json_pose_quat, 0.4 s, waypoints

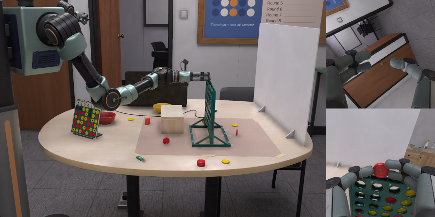R 716 -420 276, 72 -69 -1, -67 -71 21, 22, tips 0 -21 130, 12 15 129, -12 20 131. L 602 462 488, 76 50 -42, -57 19 -80, 32, tips 0 25 130, 12 -24 131, -12 -24 131. Base. Camera -554 -1341 570, 69 67 -28, 70 -72 0
{"right": {"position": [0.716, -0.420, 0.276], "rotation": [0.331, 0.682, -0.193, 0.623], "gripper": 0.022, "thumb": [0.000, -0.021, 0.130], "index": [0.012, 0.015, 0.129], "middle": [-0.012, 0.020, 0.131]}, "left": {"position": [0.602, 0.462, 0.488], "rotation": [0.524, -0.623, 0.566, -0.132], "gripper": 0.032, "thumb": [0.000, 0.025, 0.130], "index": [0.012, -0.024, 0.131], "middle": [-0.012, -0.024, 0.131]}, "base": [0.000, 0.000, 0.000]}

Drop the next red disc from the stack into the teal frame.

{"right": {"position": [0.716, -0.419, 0.271], "gripper": 0.007, "thumb": [0.000, -0.016, 0.127], "index": [0.012, 0.013, 0.128], "middle": [-0.012, 0.015, 0.129]}, "left": {"position": [0.603, 0.462, 0.487], "thumb": [0.000, 0.026, 0.129], "index": [0.012, -0.023, 0.131]}}
